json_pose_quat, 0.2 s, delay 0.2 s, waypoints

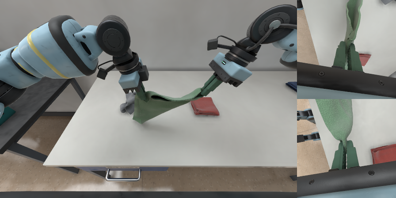R 473 -206 1071, -2 36 -93, 100 -4 -4, 4. L 471 21 1053, 6 -27 -96, 99 -10 9, 7. Base. Head 0 46. Camera 192 0 1318, 70 0 -72, 0 -100 0
{"right": {"position": [0.473, -0.206, 1.071], "rotation": [0.139, -0.710, -0.680, -0.116], "gripper": 0.004}, "left": {"position": [0.471, 0.021, 1.053], "rotation": [0.122, 0.737, 0.661, -0.072], "gripper": 0.007}, "base": [0.000, 0.000, 0.000], "head": [0.001, 0.798]}

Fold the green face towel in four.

{"right": {"position": [0.493, -0.210, 1.109], "rotation": [0.116, -0.694, -0.701, -0.112], "gripper": 0.003}, "left": {"position": [0.496, 0.021, 1.108], "rotation": [0.115, 0.703, 0.694, -0.106], "gripper": 0.005}, "head": [0.001, 0.799]}
